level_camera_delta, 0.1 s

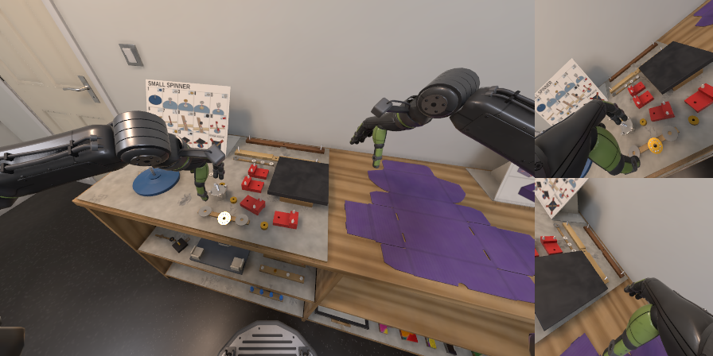R 287 306 435, 0 100 0, -16 0 99, 96, tips 15 -12 123, 21 106 124, 4 106 125, -13 107 122, -28 104 102. L -146 337 328, 0 100 -1, -21 -1 -98, 65, tips 15 -7 124, 24 -86 125, 6 -87 125, -10 -40 66, -22 -39 60. Base. Head 0 44. Camera 513, 0 69 72, 100 0 0

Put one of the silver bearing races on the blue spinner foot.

R501500500t500500500i500500500m500500500r500500500l500500500 L542548495500467500492t500495500i500504500m500506500r499500501l501500500 B500500500
